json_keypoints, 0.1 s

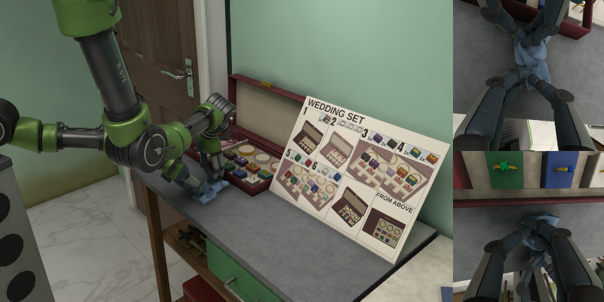R 496 -182 826, -9 -16 -98, -26 -95 17, 0, tips 0 -4 145, 12 3 147, -12 4 147. L 418 -175 830, 51 -28 -82, -26 -95 17, 0, tips 0 6 146, 12 -5 148, -12 -3 147. Camera -424 -798 1514, 75 46 -47, 51 -86 -4
{"right": {"points": [507.0, -163.8, 944.5, 499.0, -172.9, 824.7, 493.7, -191.9, 828.2], "thumb": [0.0, -4.0, 145.5], "index": [11.5, 3.3, 146.9], "middle": [-11.5, 4.2, 147.2]}, "left": {"points": [357.4, -141.1, 927.7, 415.3, -184.7, 831.6, 420.6, -165.7, 828.3], "thumb": [0.0, 6.3, 146.0], "index": [11.5, -4.9, 148.1], "middle": [-11.5, -3.1, 147.5]}}

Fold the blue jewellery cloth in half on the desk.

{"right": {"points": [507.6, -163.2, 940.9, 499.6, -172.4, 821.1, 494.4, -191.4, 824.6], "thumb": [0.0, 12.3, 136.7], "index": [11.5, -10.1, 140.6], "middle": [-11.5, -9.7, 140.1]}, "left": {"points": [357.4, -140.1, 924.7, 415.3, -183.6, 828.5, 420.5, -164.6, 825.1], "thumb": [0.0, -11.0, 137.3], "index": [11.5, 10.3, 140.8], "middle": [-11.5, 11.5, 140.1]}}
